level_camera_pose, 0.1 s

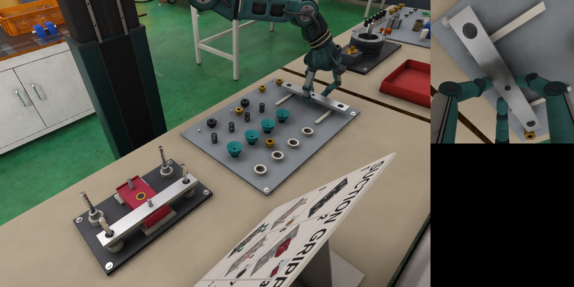R 284 461 748, 0 100 0, -95 0 30, 36, tips 0 -24 151, 26 15 153, -21 12 151. Base. Camera 1350, -4 66 75, 100 6 0
R571615437500600500405500530036t500500500i500500500m500500500 B500500500

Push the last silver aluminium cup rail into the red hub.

R567609434500600500406500535020t500503499i491495497m504498498
